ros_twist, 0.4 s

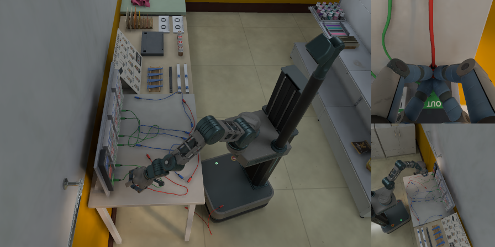R 752 106 874, 53 -28 -80, 83 36 42, 5, tips 0 -14 155, 14 0 155, 0 9 153, -9 0 154. Base. Camera 750 764 2189, -23 -57 -79, -94 33 4

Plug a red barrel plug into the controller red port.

twist: {linear: {x: 0.054, y: -0.057, z: 0.134}, angular: {x: 0.02, y: 0.02, z: 0.61}}
gripper: {position: 0.000}
thumb: {thumb_x: 0.000, thumb_y: 0.018, thumb_z: -0.013}
index: {index_x: -0.026, index_y: 0.000, index_z: -0.021}
middle: {middle_x: 0.000, middle_y: -0.027, middle_z: -0.021}
ring: {ring_x: 0.026, ring_y: 0.000, ring_z: -0.021}
cmd_vel: {linear: {x: 0.000, y: 0.000}, angular: {z: 0.000}}
